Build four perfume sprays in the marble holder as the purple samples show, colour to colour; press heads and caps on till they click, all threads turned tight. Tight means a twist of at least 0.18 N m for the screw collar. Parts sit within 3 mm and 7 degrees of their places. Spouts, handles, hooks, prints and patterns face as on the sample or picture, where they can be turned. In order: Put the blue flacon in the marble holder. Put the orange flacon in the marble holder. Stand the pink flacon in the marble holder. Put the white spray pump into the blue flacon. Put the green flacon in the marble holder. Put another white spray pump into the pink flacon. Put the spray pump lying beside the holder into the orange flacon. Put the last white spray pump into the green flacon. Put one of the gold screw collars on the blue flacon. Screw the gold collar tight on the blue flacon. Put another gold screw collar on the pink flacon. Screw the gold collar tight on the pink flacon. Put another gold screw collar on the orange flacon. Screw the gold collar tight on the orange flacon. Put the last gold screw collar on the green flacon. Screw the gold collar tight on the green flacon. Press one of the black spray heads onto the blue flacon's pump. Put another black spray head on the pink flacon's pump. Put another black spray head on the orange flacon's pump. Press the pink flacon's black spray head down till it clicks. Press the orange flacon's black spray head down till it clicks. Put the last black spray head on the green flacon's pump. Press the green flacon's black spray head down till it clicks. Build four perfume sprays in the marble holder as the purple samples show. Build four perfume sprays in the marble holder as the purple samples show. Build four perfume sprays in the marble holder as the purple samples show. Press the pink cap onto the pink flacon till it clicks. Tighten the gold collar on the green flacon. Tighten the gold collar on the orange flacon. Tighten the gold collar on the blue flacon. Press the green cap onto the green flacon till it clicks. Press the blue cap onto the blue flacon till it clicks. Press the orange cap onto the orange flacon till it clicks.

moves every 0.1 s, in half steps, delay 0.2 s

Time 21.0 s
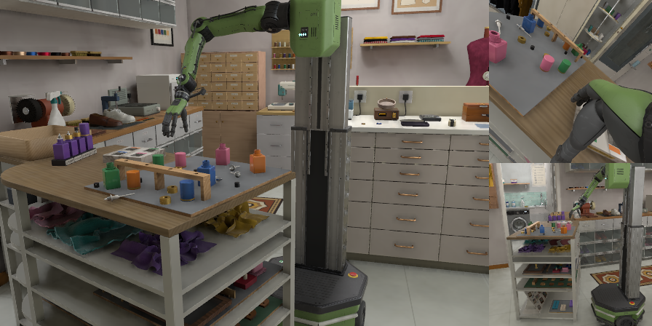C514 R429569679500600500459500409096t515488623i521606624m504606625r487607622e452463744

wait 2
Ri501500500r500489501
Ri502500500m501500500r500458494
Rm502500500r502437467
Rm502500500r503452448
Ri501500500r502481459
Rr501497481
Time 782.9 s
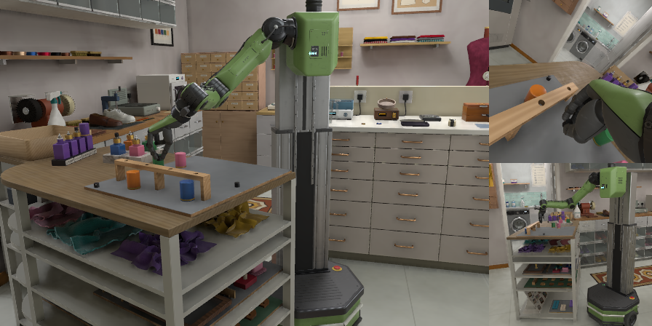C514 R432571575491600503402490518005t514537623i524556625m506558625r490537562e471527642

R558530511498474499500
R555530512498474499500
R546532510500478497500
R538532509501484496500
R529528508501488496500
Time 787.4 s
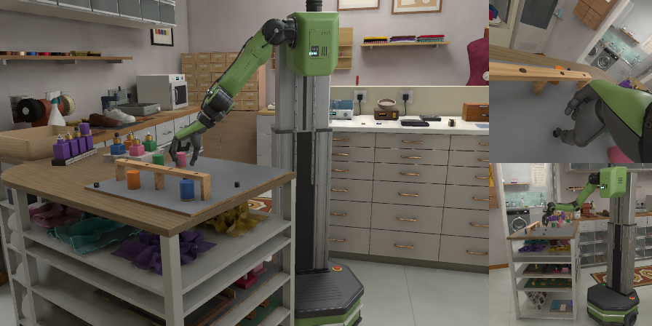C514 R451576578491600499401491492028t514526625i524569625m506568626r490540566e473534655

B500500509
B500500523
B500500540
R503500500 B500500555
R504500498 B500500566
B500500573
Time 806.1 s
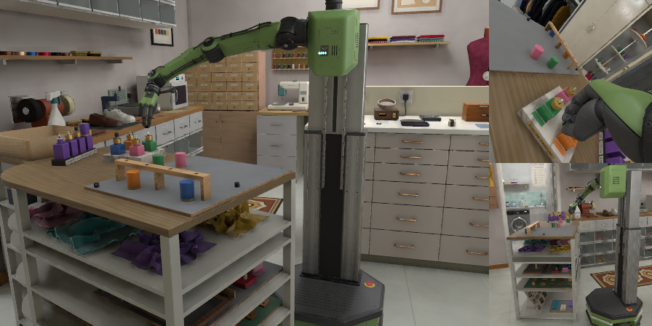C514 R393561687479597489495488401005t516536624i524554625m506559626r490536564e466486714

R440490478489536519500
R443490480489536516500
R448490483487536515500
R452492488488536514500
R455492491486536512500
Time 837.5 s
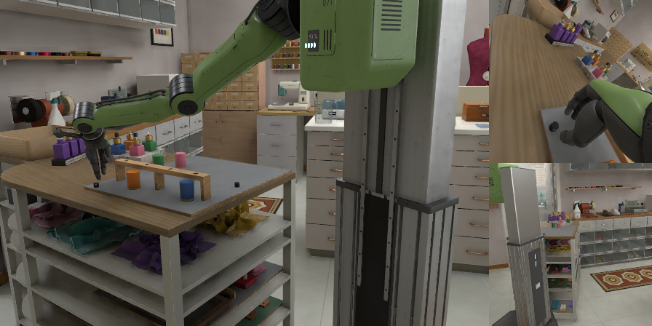C514 R386581561505600508483493598028t515525624i524569626m506568625r490540566e465519531

R514518500491502506500
R519514501494500505500
R522510500495500504500
hold
hold
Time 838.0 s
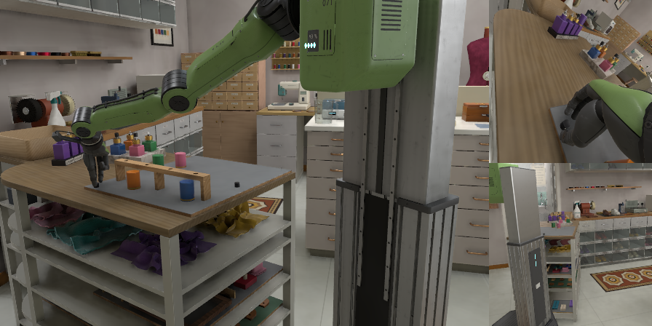C514 R383586560501600500486500599028t515525624i524569626m506568625r490540566e461517527

R525492503
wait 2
R527490504
R527490507
hold
R528492505500500500500
hold
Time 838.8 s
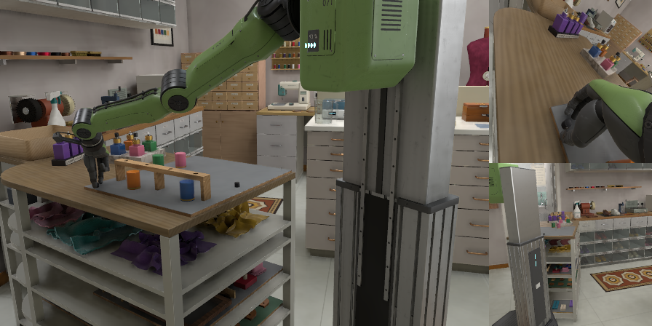C514 R383587560500600500486500599028t515525624i524569626m506568625r490540566e461517526

hold
hold
Rt500505500i500494500m500495500
hold
Rt500505500i500493500m500495500
Rt500504500i500494500m500495500
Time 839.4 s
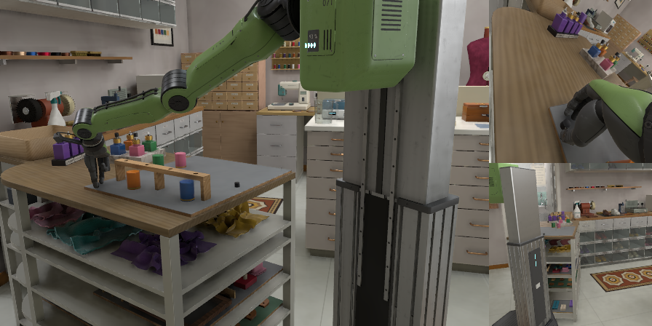C514 R384587561501600500486500599023t515528624i524566626m506566625r490540566e461517527

Rt500504500i500494500m500495500
Rt500505500i500493500m500495500
Rt500500499i500498499m500495500
Rt500499500m500495500
Rm500495500
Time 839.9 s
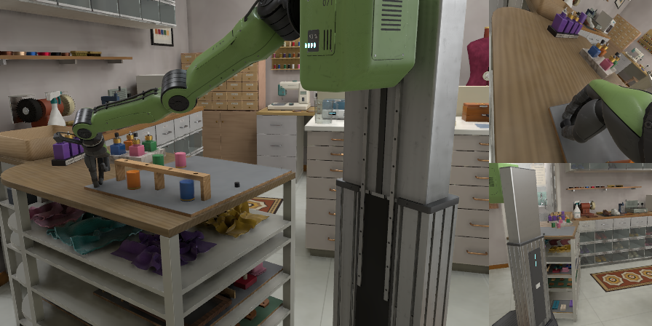C514 R384587561501600500486500599010t515533625i525558627m506558625r490540566e461517527

Rm500495500
Rt501511497i499495499m500497498r500500499
Rt502520493i498491497m499495496r500500497
Rt502521493i498490497m499494496
Rt502518494i497488496m500493497r500500497
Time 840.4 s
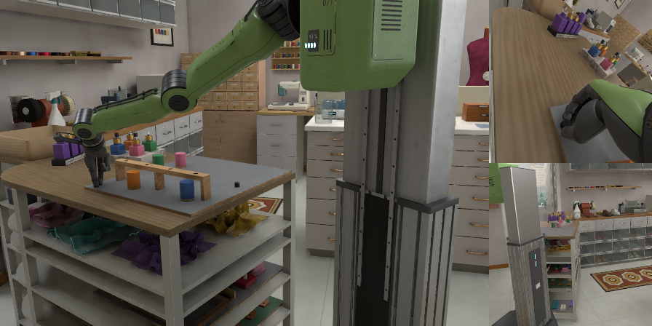C514 R384587561501600500486500599007t515533624i524557626m506553625r490540565e461517527

Ri497486495m500495498r500500497
Ri496484494m500497499r500500497
Rm500498499r500500497
hold
Rr500501498
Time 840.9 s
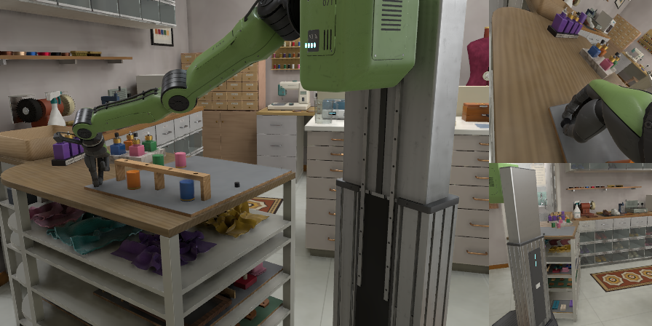C514 R384587561501600500486500599002t514537623i525559626m506549623r490540560e461517527

hold
hold
Rm500499500r500501498
hold
hold
Rr499502499
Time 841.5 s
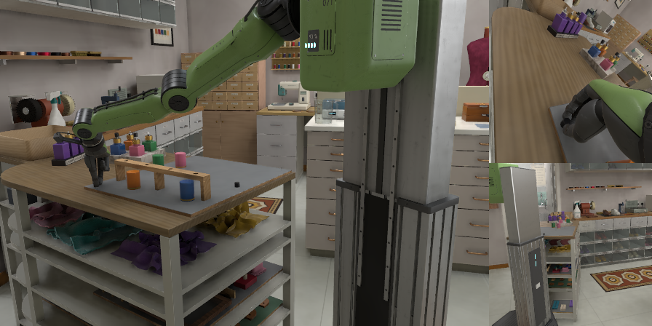C514 R384587561501600500486500599003t514536624i524559626m506549623r490541557e461517527

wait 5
Ri496483493m500501500
hold
hold
hold
Rt504515494i498487495r500498503
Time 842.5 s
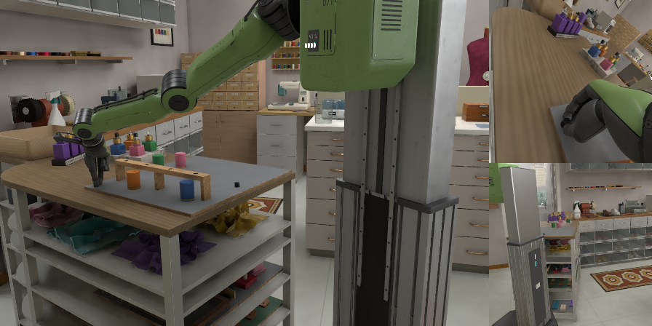C514 R384587561501600500486500599003t514536624i523559626m506549623r489544555e461517527

hold
Rt503515495r500498503
Rm500499500r500498503
Ri497486495
Rr501498502
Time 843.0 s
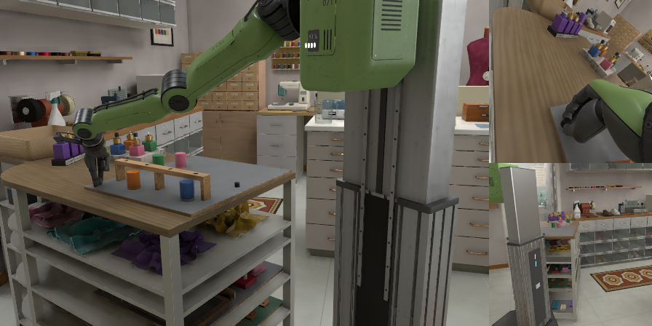C514 R384587561501600500486500599003t514537623i524560626m506550624r489541558e461517527

hold
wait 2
Rt501507498i498493498r500499501
Rt500500499i500499500m500499500r499500500
Rt500499500i500501500m500502500r500501500
Rt500498500i500503500m500504500
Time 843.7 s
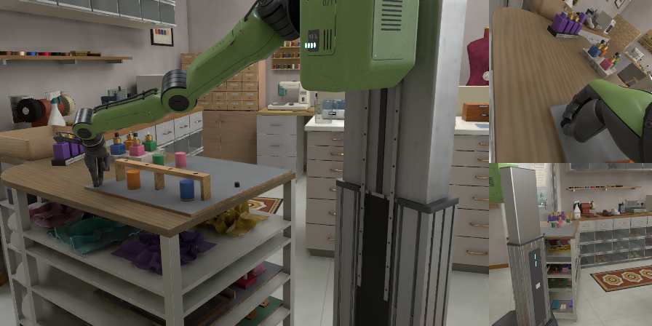C514 R384587561501600500486500599003t514537624i524560626m506550624r490538561e461517527

Rt500497500i500504499m500505500
Rt500492500i499507499m500514501r500500501
Rt501491500i500507499m500515501r500500503
Rt501494501i500504500
Ri500501500m500505501r500501503
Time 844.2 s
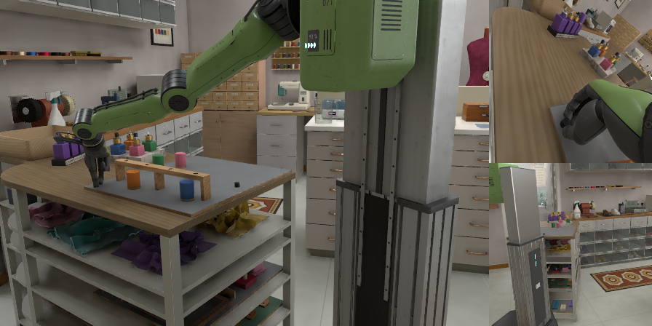C514 R384587561501600500486500599015t514532624i524565626m506557624r490539562e461517527

hold
hold
Ri500499500
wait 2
R529474503503504500500
R535456505507506497500
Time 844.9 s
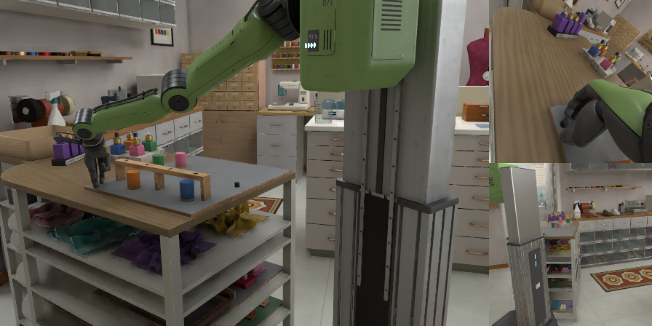C514 R384587561501600500486500599028t515525625i524568626m506568625r490540566e461517527

R536448508508502496500
R534458507508496496500
R530476506505492496500
R527494507501492498500
R525500506500494500500
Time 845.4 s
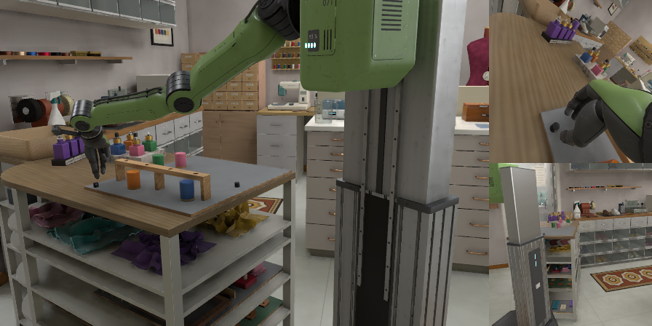C514 R386580561504600506487494599028t515525625i524568626m506568625r490540566e464518530

hold
hold
hold
R519500504494500501500
R513510502491502503500
R512516501489502505500
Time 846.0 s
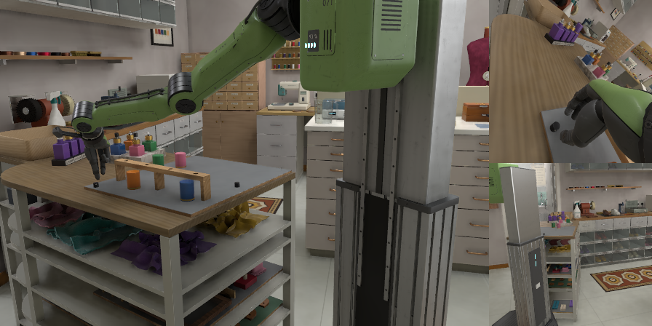C514 R386581561504600507483494598028t515525625i524568626m506568625r490540566e465519531

R514516500493500507500
R519514501494498505500
R522510500
R523502502
hold
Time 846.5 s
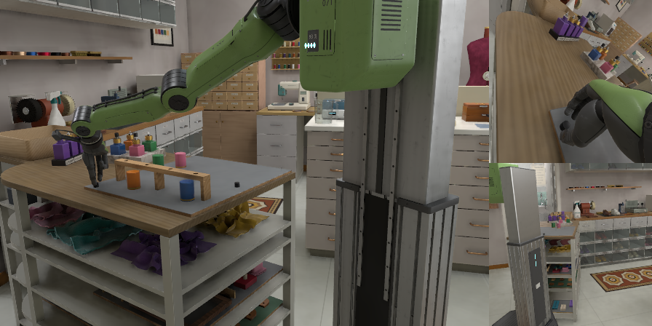C514 R383586561501600501484500599028t515525625i524568626m506568625r490540566e461516527

hold
hold
R527490504
R528490505
hold
R525492503
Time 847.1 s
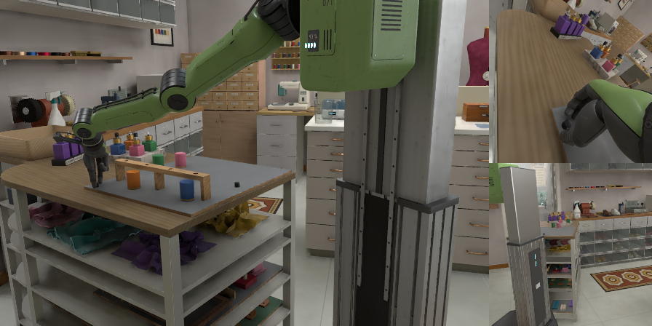C514 R383587561501600500484500599028t515525625i524568626m506568625r490540566e461516526

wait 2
Rt500505500i500495500m500496500
Rt500506500i500494500m500495500
Rt500506500i500494500m500495500
Rt500505500i500494500m500495500
Rt500505500i500494500m500495500
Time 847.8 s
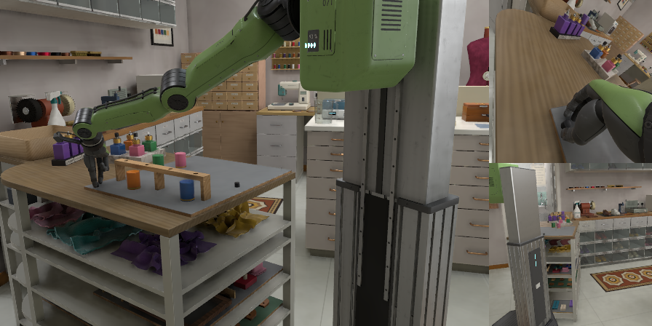C514 R383587561501600500484500599019t515530625i524563626m506564625r490540566e461516526

Rt500505500i500493500m501495500
Rt500500499i500498499m501495500
Rt500500499m500495500
Rt501509498i499494498m499498499
Rt502519494i498490497m499496497r500500498
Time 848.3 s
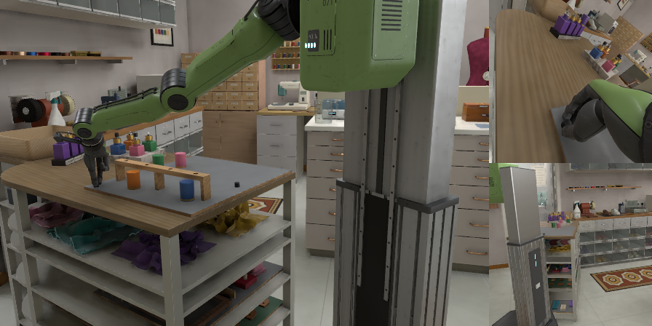C514 R383587561501600500484500599010t515533625i524558626m507557626r490540566e461516526

Rt502523492i498488496m500494495r500500497
Ri497488496m500492496r500500497
Rt503519493r500500497
Rr500500497
Rr500500497
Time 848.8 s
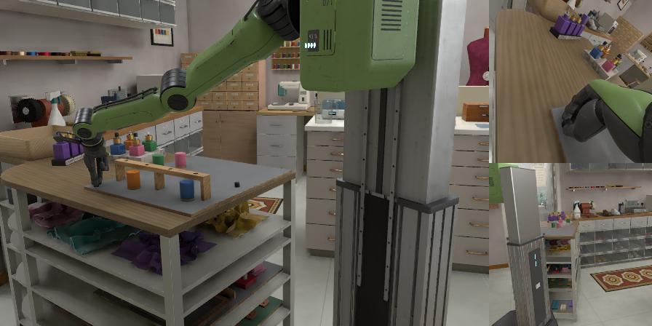C514 R383587561501600500484500599006t514536624i525557626m506557625r490540562e461516526

hold
Rt504519493i497487495r500501497
hold
hold
Rr500501499
hold
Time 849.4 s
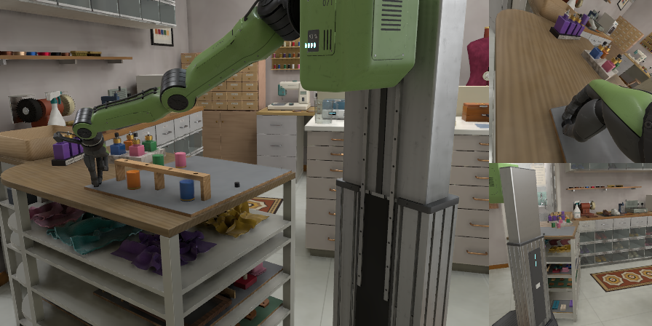C514 R383587561501600500484500599006t514536624i525557626m506557625r490541557e461516526

hold
Rr499498503
hold
Rr500498503
Rr500498502
Rr501498502
Rr500498502
hold
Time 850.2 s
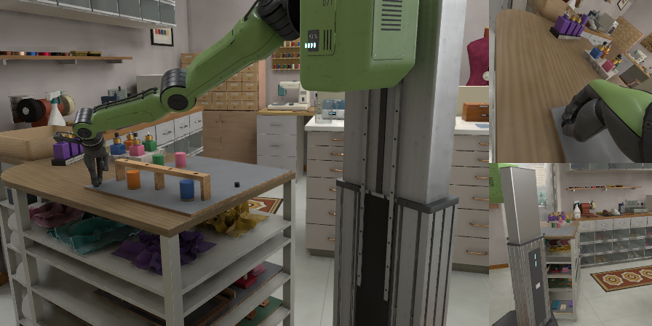C514 R383587561501600500484500599006t514536624i525557626m506557625r490538561e461516526

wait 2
R523476502500502500500
R522456503503504500500
R520432502504506498500
R523416502505506496500
R522402496503504495500
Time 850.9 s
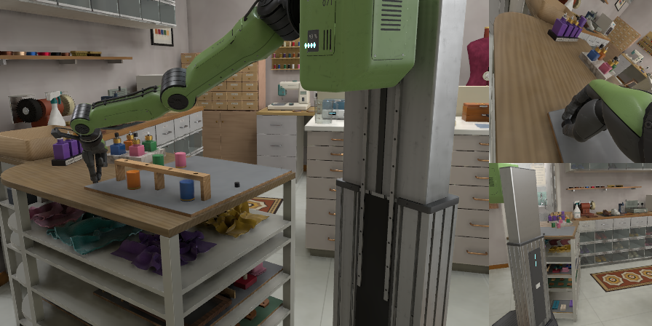C514 R382583561501600502486499599006t514536624i525557626m506557625r490537562e461516527

R524400487503502495500
R519406469499492494500
R513418453496482495500
R505442433493472495500
R502468421492466497500
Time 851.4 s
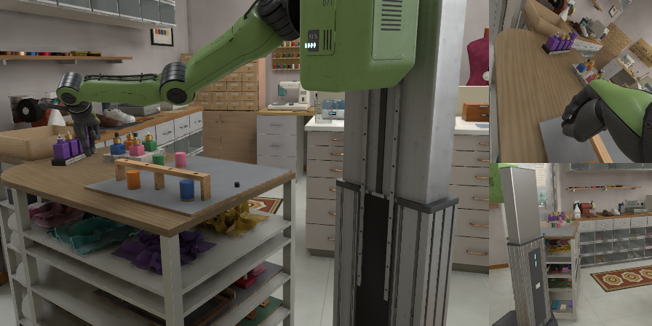C514 R380560556506600504485497599006t514536624i525557626m506557625r490537562e460512531

R501484415491462499500
R502492416491462499500
R505496416493460500500
R506498414493460500500
R509498414493460500500
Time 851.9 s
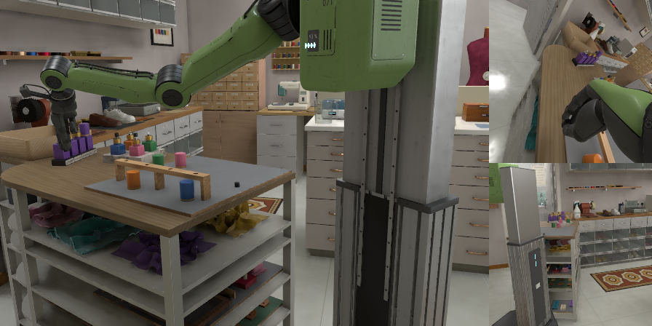C514 R374553533508600500456503590006t514536624i525557626m506557625r490537562e458514524

R512496416493462500500
R515498415494462501500
R517498417493462503500
R518498418494462501500
R520498419494462501500
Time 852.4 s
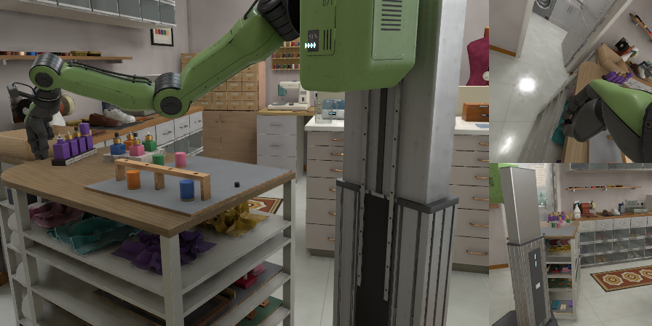C514 R371553507508600498428507569006t514536624i525557626m506557625r490537562e458518514

R523498418494462501500
R523498418494462501500
R524496420496462502500
R527496419496462502500
R532498420496464502500
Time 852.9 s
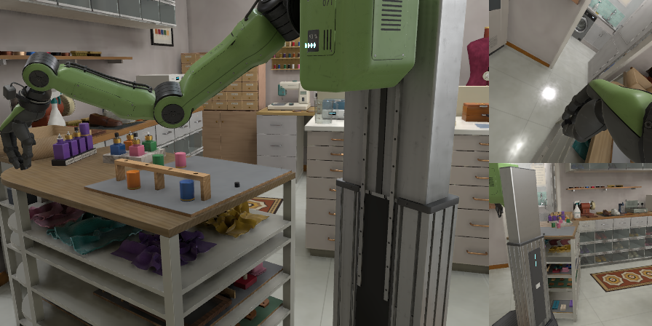C514 R372553481508600498409508541006t514536624i525557626m506557625r490537562e460523503

R532500420495464504500
R532500420497462505500
R534500419498462503500
R537498419498462503500
R540500418498464503500
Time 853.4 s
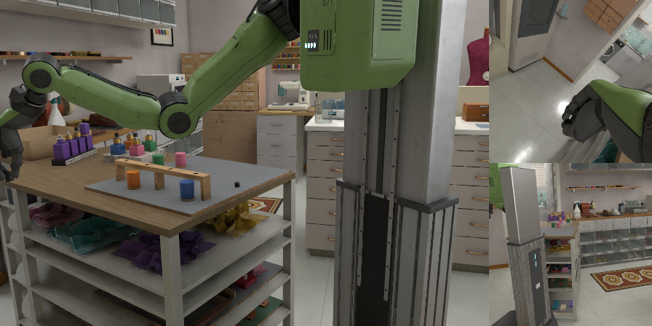C514 R378553456506600498401506510006t514536624i525557626m506557625r490537562e464528492

R540500418498464506500
R543500418498462506500
R546500420498462506500
R548498421498464506500
R547498426498466506500
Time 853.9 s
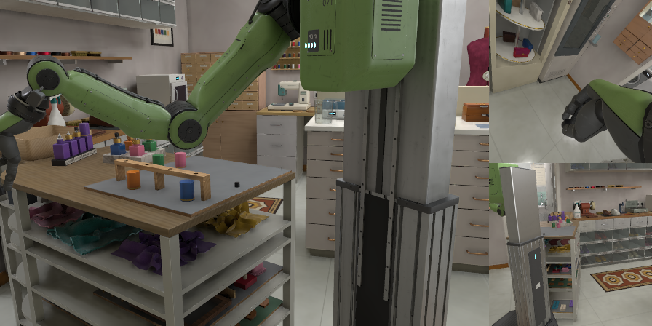C514 R388553433502600499403502477006t514536624i525557626m506557625r490537562e470532481

R545498432498470506500
R542498439498474506500
R535498449498478506500
R523500470499486504500
hold
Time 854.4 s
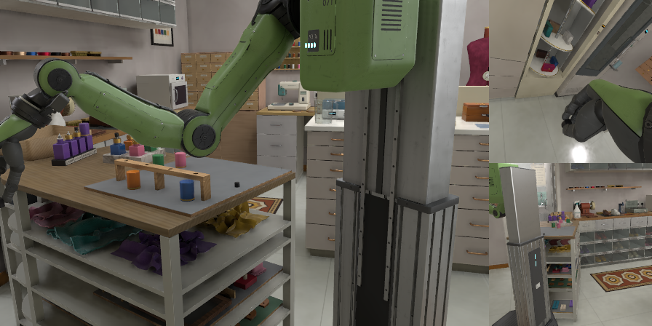C514 R399552415497600498413496452006t514536624i525557626m506557625r490537562e477535470

hold
hold
hold
R503500502500500500500
R507500505
hold
